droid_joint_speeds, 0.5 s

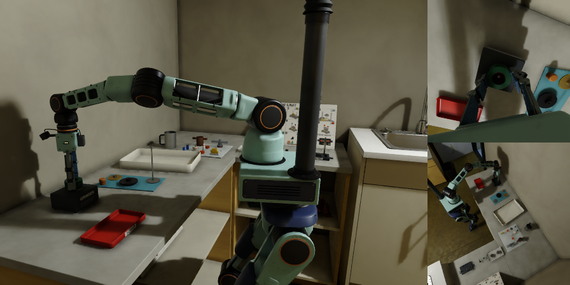R joints -21 74 -57 50 56 77 137, 700 0 95, 0 0 -100, 37 -93 0, 57. Torso joints 377. Camera 81 944 494, 11 -96 -24, -99 -12 1

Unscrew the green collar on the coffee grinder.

[0.06, -0.11, 0.25, 0.01, -0.26, -0.08, -2.14, 0.69, -0.002]
